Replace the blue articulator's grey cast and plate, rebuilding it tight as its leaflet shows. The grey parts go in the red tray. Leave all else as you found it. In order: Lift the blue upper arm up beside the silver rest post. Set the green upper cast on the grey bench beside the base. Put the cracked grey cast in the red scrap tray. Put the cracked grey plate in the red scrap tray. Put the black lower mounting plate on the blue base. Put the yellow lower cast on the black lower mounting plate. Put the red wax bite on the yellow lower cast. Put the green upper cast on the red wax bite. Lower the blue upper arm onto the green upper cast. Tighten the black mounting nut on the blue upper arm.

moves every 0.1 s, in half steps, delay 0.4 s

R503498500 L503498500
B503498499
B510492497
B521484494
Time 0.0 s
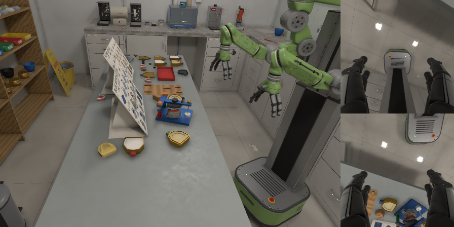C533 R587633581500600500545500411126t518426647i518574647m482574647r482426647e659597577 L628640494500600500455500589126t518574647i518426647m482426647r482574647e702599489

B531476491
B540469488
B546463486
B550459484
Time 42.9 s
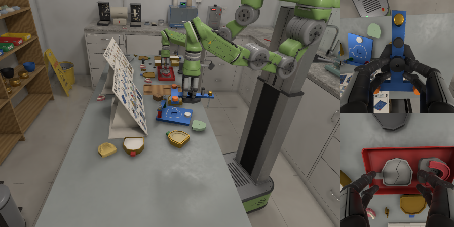C533 R500660680499600500506500400091t518447647i518554647m482553647r482447647e564596634 L526608460500600500501500400025t518521646i518479645m482479645r482521645e594573483

R531490502500560500500
R531490505500560500500
R532494503500560500500
R530494503500560500500
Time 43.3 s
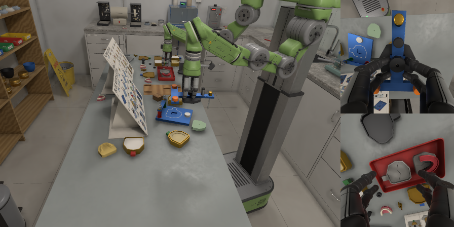C533 R505654680500600500469500405091t518447647i518554647m482553647r482447647e567599633 L526608460500600500501500400025t518521646i518479645m482479645r482521645e594573483

R530496503499560501500
R531496505497560500500
R531496502499560499500
R531496502500560500500
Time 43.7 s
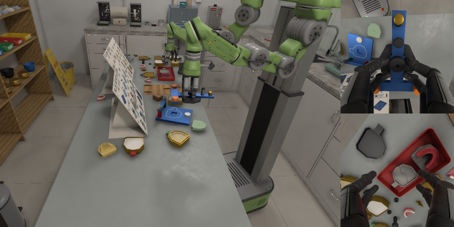C533 R511653681500600501431500427091t518447647i518554647m482553647r482447647e571602632 L526608460500600500501500400025t518521646i518479645m482479645r482521645e594573483

R531496502500560500500
R532498503500560500500
R530498503500558500500
R530498503500560500500
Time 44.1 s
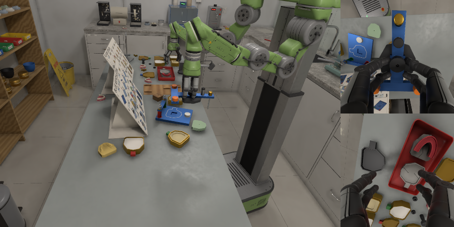C533 R517652682500600500407500463091t518447647i518554647m482553647r482447647e575605632 L526608460500600500501500400025t518521646i518479645m482479645r482521645e594573483

R530498503500560500500
R531500505500560500500
R532500503500560500500
R531500502499560501500
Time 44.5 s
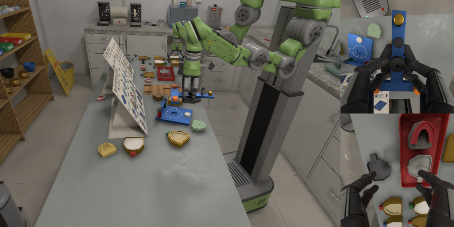C533 R523652683500600501401500511091t518447647i518554647m482553647r482447647e578608631 L526608460500600500501500400025t518521646i518479645m482479645r482521645e594573483

R530500503499560501500
R530502503499558499500
R531502505499558499500
R532504503500560500500
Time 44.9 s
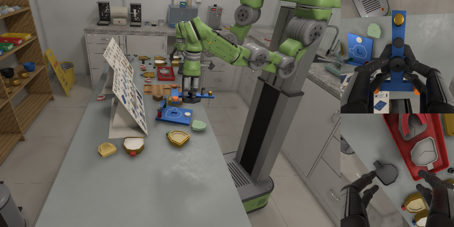C533 R528653684500600501412499547091t518447647i518554647m482553647r482447647e582611630 L526608460500600500501500400025t518521646i518479645m482479645r482521645e594573483

R532506503500560500500
R530510503500558500500
R527512503500554500500
R523518501500542500500
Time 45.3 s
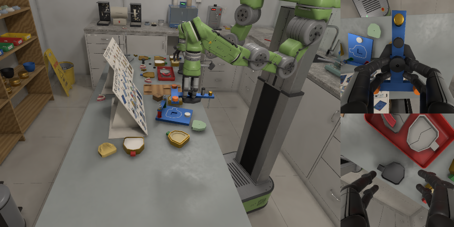C533 R534653685500600500440500580091t518447647i518554647m482553647r482447647e585613630 L526608460500600500501500400025t518521646i518479645m482479645r482521645e594573483

R514522501500526500500
R508518500500514500500
Lt500477490m501535482r501465481
hold
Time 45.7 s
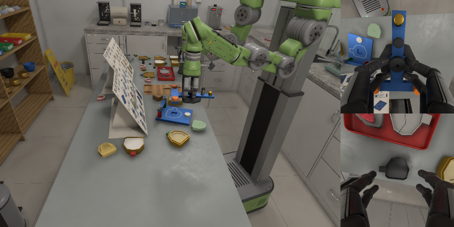C533 R540656685500600500479500598091t518447647i518554647m482553647r482447647e588616629 L526608460500600500501500400025t518521646i518479645m482479645r482521645e594573483

hold
hold
R500512497501496501500t500497500i500503500m500504500r500497500
R495528497t500496500i500504500m500505500r500496500
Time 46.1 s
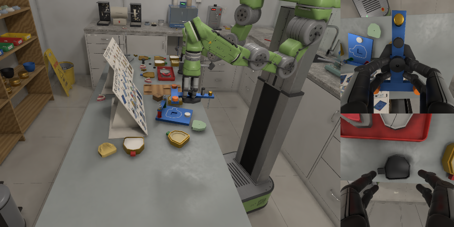C533 R541659686500600500485500599091t518447647i518554647m482553647r482447647e588617629 L526608460500600500501500400025t518521646i518479645m482479645r482521645e594573483

R495548497500496500500
R499560499
R503556497
R503536500
R504516499
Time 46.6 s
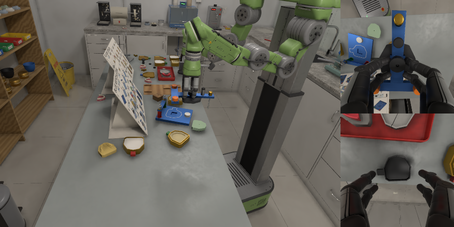C533 R540663685500600500483500599097t518444647i518556647m482556647r482444647e588618628 L526608460500600500501500400025t518521646i518479645m482479645r482521645e594573483

hold
hold
hold
Rt500504500i500498500m500498500r500502500
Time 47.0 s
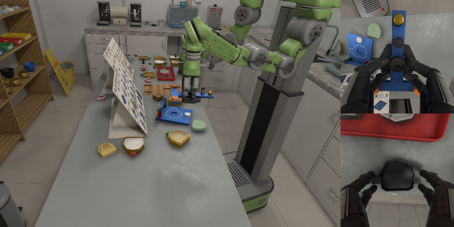C533 R539673685500600500482500598099t518443647i518557647m482557647r482443647e589620627 L525608460500600500501500400025t518521646i518479645m482479645r482521645e594573483

Rt500509500i500492500m500493500r500508500
Rt500512500i500488500m500489500r500511500
Ri500488500m500489500r500511500
Ri500490500m500489500r500510500
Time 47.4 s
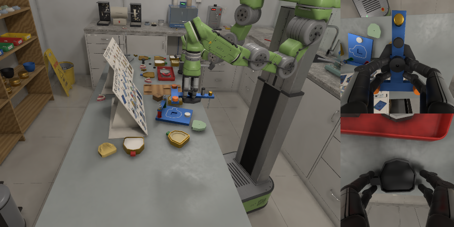C533 R540673685500600500482500598096t518445647i518556647m482557647r482444647e589620627 L526608460500600500501500400025t518521646i518479645m482479645r482521645e594573483

Rt500492500i500501500m500501500r500500499
R501498499t500498500i500493500m500493500r500507500
Rt500505500i500484499m500485499r500516499
R503496500t500513500i500477498m500478498r500523498
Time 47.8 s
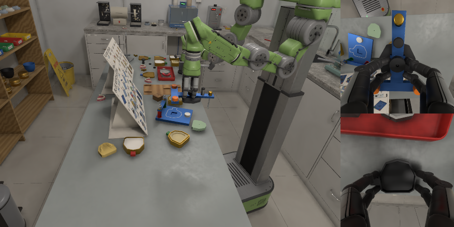C533 R540674685500600500482500598078t518453647i518547647m482547647r482453647e589620627 L526608460500600500501500400025t518521646i518479645m482479645r482521645e594573483

R503482500
R503460500r500524498
R501430499
R502410493500498500500t500509499
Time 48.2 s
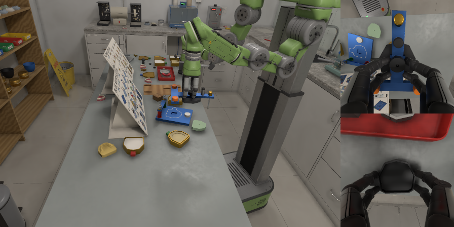C533 R540673685500600500482500598075t519452647i518544647m482544647r482452646e589620627 L526608460500600500501500400025t518521646i518479645m482479645r482521645e594573483

R497408470500486500500
R493422444500474500500
R491446424499466499500
R490466417499462499500
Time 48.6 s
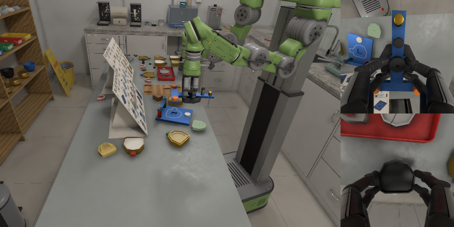C533 R539661685500600501482499598075t519453647i518544647m482544647r482452646e588618628 L526608460500600500501500400025t518521646i518479645m482479645r482521645e594573483

R491480414499458499500
R489484416499458499500
R489490416499460499500
R489492416497460500500
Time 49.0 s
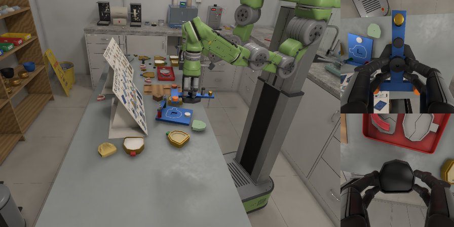C533 R537649672499600501461499592075t519453647i518544647m482544647r482452646e589615621 L526608459500600500501500400025t518521646i518479645m482479645r482521645e594573483

R491494414497458500500
R491494414499458499500
R491494414499460499500
R489494416497460500500
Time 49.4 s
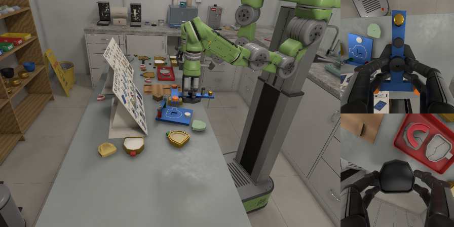C533 R535647654499600501436499577075t519453647i518544647m482544647r482452646e593613612 L526608460500600500501500400025t518521646i518479645m482479645r482521645e594573483

R489494416497460500500
R490494417500460500500
R489492419500460500500
R489492419497460500500
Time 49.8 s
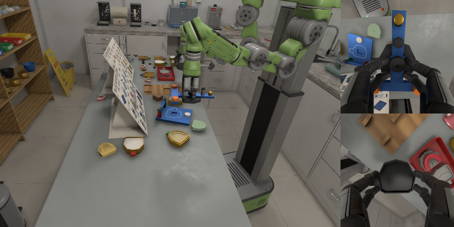C533 R532646637500600501417499555075t519453647i518544647m482544647r482452646e597611605 L526608459500600500501500400025t518521646i518479645m482479645r482521645e594573483

R489494416497460500500
R490494417499460501500
R490494417500460500500
R489492419499460499500
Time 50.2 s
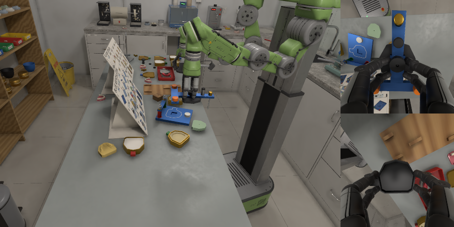C533 R529645620500600501404500529075t519453647i518544647m482544647r482452646e599610600 L526608459500600500501500400025t518521646i518479645m482479645r482521645e594573483

R489492419497460500500
R490494417497460500500
R490492417499460501500
R490492417499460501500
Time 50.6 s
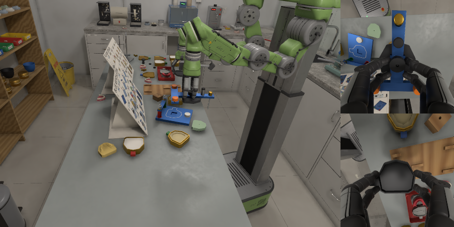C533 R527644602500600501400500500075t519453647i518544647m482544647r482452646e599609596 L526608459500600500501500400025t518521646i518479645m482479645r482521645e594573483

R489492419499460501500
R489494419500460500500
R490492417499460499500
R490492417497460500500
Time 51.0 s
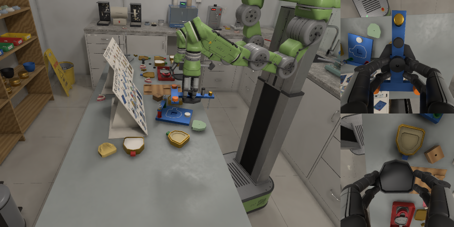C533 R524643583500600501405500468075t519453647i518544647m482544647r482452646e596608593 L526608459500600500501500400025t518521646i518479645m482479645r482521645e594573483

R489492419499460501500
R489494419499460501500
R490492417499460501500
R490492417499460501500
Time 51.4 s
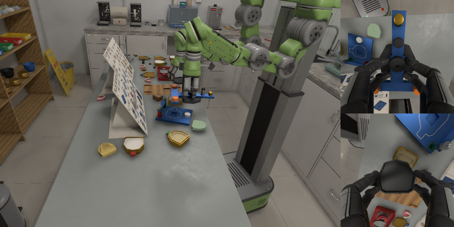C533 R521642568500600501416501445075t519453647i518544647m482544647r482452646e591606588 L526608459500600500501500400025t518521646i518479645m482479645r482521645e594573483

R490492417499460501500
R490494420497460500500
R490498420497460500500
R489504419499460501500
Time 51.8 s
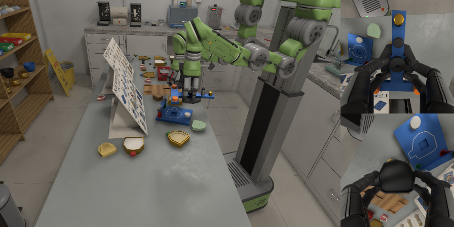C533 R519641551500600501435501424075t519453647i518544647m482544647r482452646e585604581 L526608459500600500501500400025t518521646i518479645m482479645r482521645e594573483

R489518419499462501500
R491536427499464501500
R494566454499476501500
R498588483
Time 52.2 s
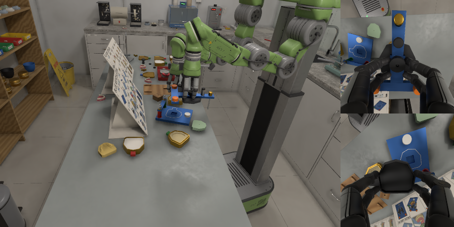C533 R516641533500600501460501408075t519453647i518544647m482544647r482452646e579602572 L526608459500600500501500400025t518521646i518479645m482479645r482521645e594573483

R501584501
R503562506
R503544506
R504532504
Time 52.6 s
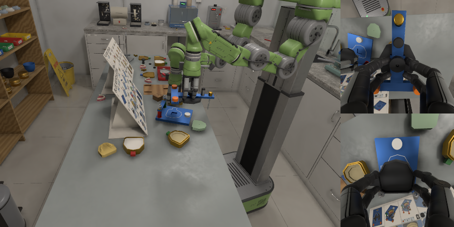C533 R514653522501600501477501403075t519453647i518544647m482544647r482452646e576606566 L526608459500600500501500400025t518521646i518479645m482479645r482521645e594573483

R503516503
hold
R500498503
hold
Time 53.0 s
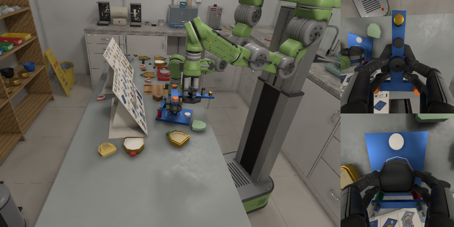C533 R515664523500600500476500403075t519453647i518544647m482544647r482452646e577610567 L526608459500600500501500400025t518521646i518479645m482479645r482521645e594573483

hold
hold
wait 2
R503498503
hold
